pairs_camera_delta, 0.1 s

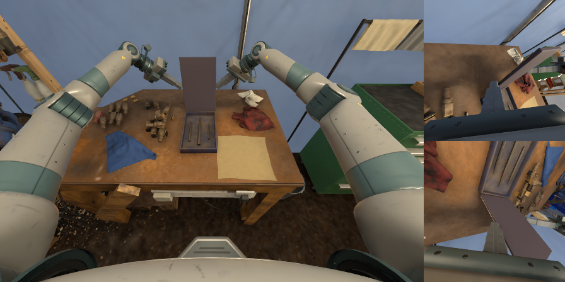R 36 -299 786, -65 23 72, -76 -20 -62, 0. L -173 -297 785, 64 22 73, 76 -21 -61, 0. Base. Head 0 50. Camera 640, 0 -64 -77

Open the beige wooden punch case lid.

R: position x=-8 y=+1 z=+2 rotation rx=+0.7 ry=-0.5 rz=-0.3 | L: position x=+8 y=+0 z=+1 rotation rx=+0.7 ry=+0.2 rz=+0.2 | base forward=+0 left=+0 turn_left=+0.0 | head pan=+0.2 tilt=+0.0
